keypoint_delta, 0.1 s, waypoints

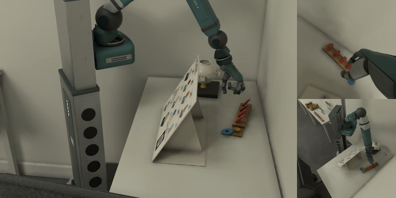R 316 758 1472, -26 96 9, 91 28 -31, 6, tips 16 40 123, 16 79 108, 6 44 74. Base. Camera 887, -1 47 88, 100 2 0

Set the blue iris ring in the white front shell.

R499500497486496506511504496t500481502i499504509m500500500 B500500500
